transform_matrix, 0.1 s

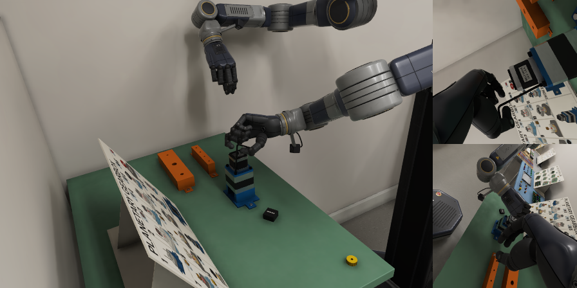R 398 -374 253, 0 0 -100, 9 100 0, 14, tips 15 32 124, 23 61 126, 6 61 125, -10 40 66, -22 39 60. L 505 -144 176, 89 42 -18, -44 89 -13, 9, tips 17 -30 106, 18 -64 108, 7 -43 74, -10 -40 66, -21 -39 59. Base. Camera 845 539 607, -35 -81 -47, -90 44 -9
right matrix: -0.996 0.087 0.001 0.398 0.087 0.996 -0.001 -0.374 -0.001 -0.001 -1.000 0.253; gripper: 0.014; thumb: 0.015 0.032 0.124; index: 0.023 0.061 0.126; middle: 0.006 0.061 0.125; ring: -0.010 0.040 0.066; little: -0.022 0.039 0.060
left matrix: -0.109 -0.442 0.890 0.505 -0.192 0.888 0.418 -0.144 -0.975 -0.126 -0.182 0.176; gripper: 0.009; thumb: 0.017 -0.030 0.106; index: 0.018 -0.064 0.108; middle: 0.007 -0.043 0.074; ring: -0.010 -0.040 0.066; little: -0.021 -0.039 0.059
base: 0.000 0.000 0.000

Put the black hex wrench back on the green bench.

right thumb: 0.015 0.033 0.124; little: -0.021 0.039 0.059
left matrix: -0.110 -0.442 0.890 0.504 -0.193 0.888 0.418 -0.144 -0.975 -0.126 -0.183 0.175; gripper: 0.003; thumb: 0.017 -0.034 0.106; index: 0.018 -0.060 0.108; little: -0.021 -0.039 0.058
